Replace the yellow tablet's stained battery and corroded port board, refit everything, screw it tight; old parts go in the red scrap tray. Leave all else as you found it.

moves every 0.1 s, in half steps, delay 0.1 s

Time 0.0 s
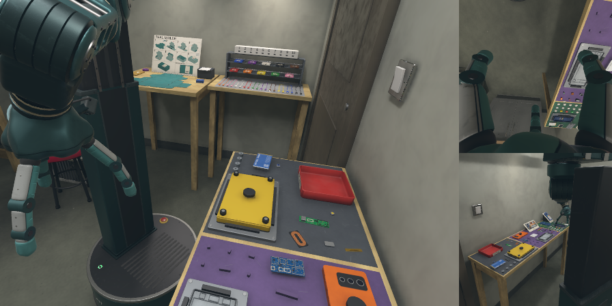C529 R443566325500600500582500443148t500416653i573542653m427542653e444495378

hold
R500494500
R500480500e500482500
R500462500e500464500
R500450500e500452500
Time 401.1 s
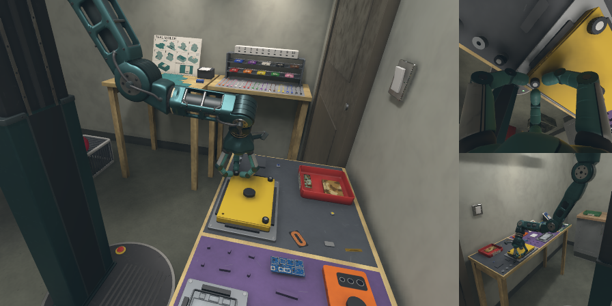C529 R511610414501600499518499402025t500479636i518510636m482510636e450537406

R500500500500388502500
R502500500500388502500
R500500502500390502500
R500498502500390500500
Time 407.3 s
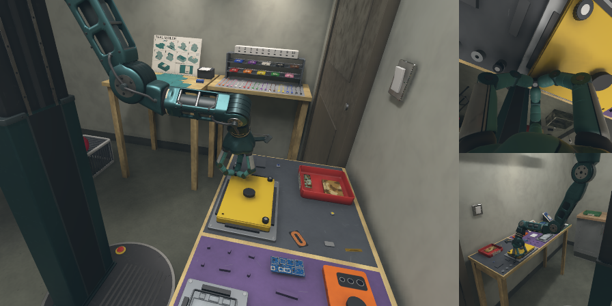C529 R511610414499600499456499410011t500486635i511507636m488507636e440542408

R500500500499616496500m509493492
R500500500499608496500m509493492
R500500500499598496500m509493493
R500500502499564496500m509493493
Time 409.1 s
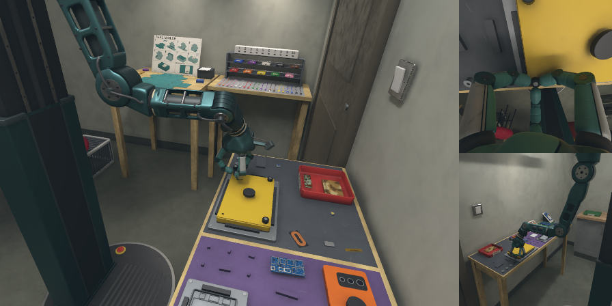C529 R511610415500600499444499417021t500481636i516509636m484509636e438543408

R502500498500388500500
R500498500500388500500t500499501
R500498500500388502500
R500498500500388502500m499500500
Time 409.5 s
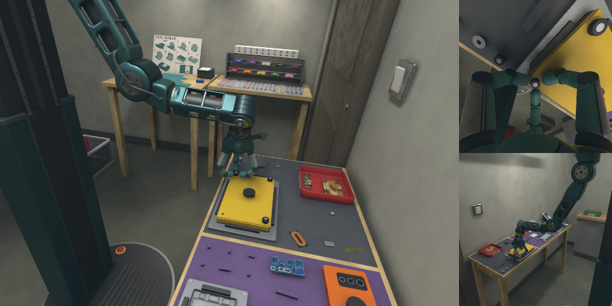C529 R511610414501600499520499402024t500479636i518510636m483510636e453536406

R502500500500390502500
R500500500500390500500
R500498502500390500500
R500498502500390502500
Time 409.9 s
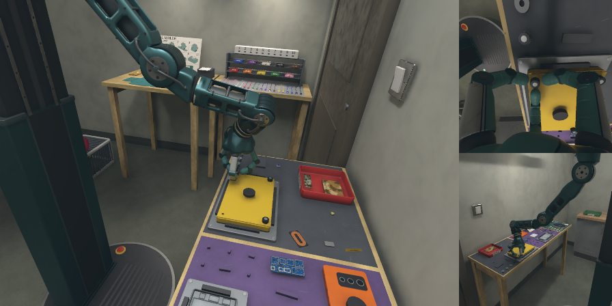C529 R511610414501600500589499455025t500479637i518510636m482510636e465527409

R500498502500388502500
R500500502500388500500
R500500502500390500500
R500500500500390500500
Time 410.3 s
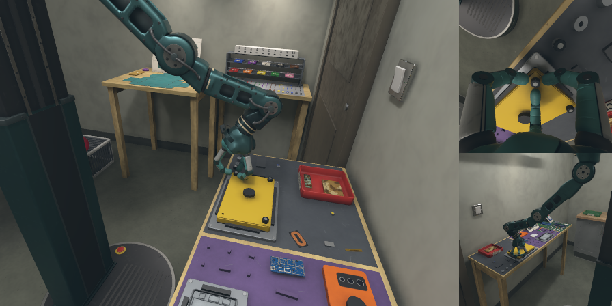C529 R511610414500600501597500523025t500479637i518510636m482510636e468525416

R498500500500388500500
R498500500498388500500
R498500500498390498500
R498500500500390498500
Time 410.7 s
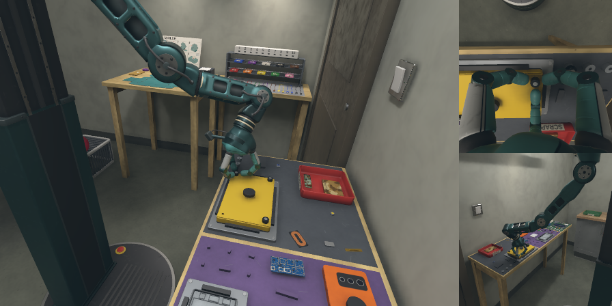C529 R512610414500600501551500586025t500479637i518510636m482510636e457533420

R498500500500388500500
R498500500500388500500
R498502498500390500500
R498502498500390500500
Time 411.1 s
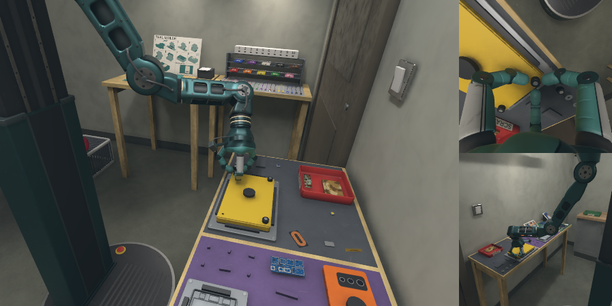C529 R511610415499600501474499597025t500479637i518510636m482510636e442541418

R500500500500390500500
R500500500500392498500
R500500498500394498500
R500500498500410498500
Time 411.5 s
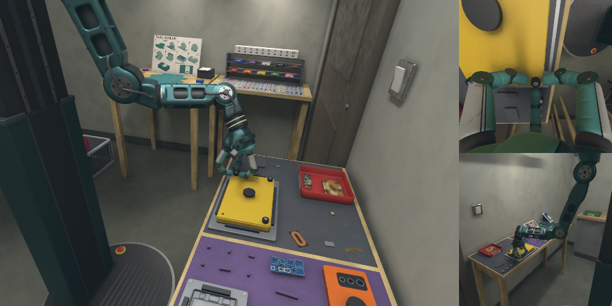C529 R511610415499600500413499550025t500479637i518510636m482510636e430545414

R502498498500448498500
hold
R500502500500496500500
hold
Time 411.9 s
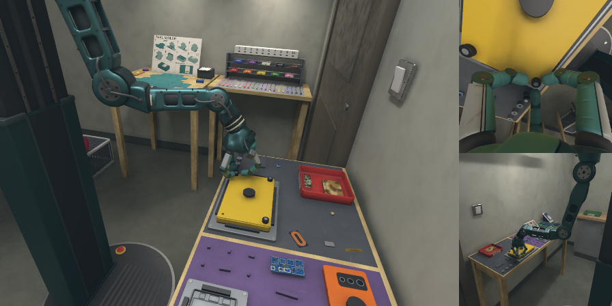C529 R512610414500600499402500519025t500479637i518510636m482510636e429546413

hold
Rt500504500i497498501m503498500
Rt500505500i496498501m504498500
Rt500505500i496498500m504498500
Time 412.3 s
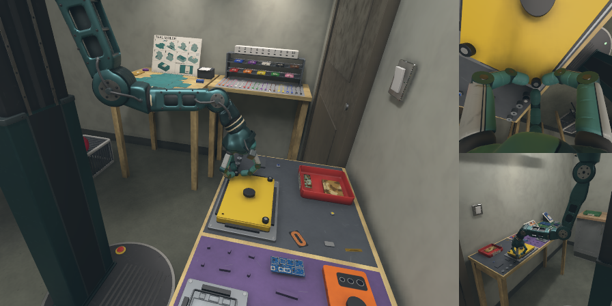C529 R511610414500600499402500519020t500482637i516509637m484509637e429546413

Rt500504500i495497500m504497500
Rt500504500i495497500m504497500
Rt500504500i499500500m504497500
Rt500503497i494497495m505497496
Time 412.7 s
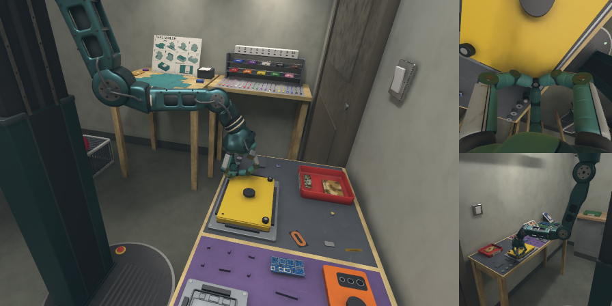C529 R511610414500600499402500519012t500486637i513507638m487507637e429546413

R500500500t500508493i487492489m513493489
Rt500510491i484491487m515492487
Rt500509493i486492488
R500498500500512500500
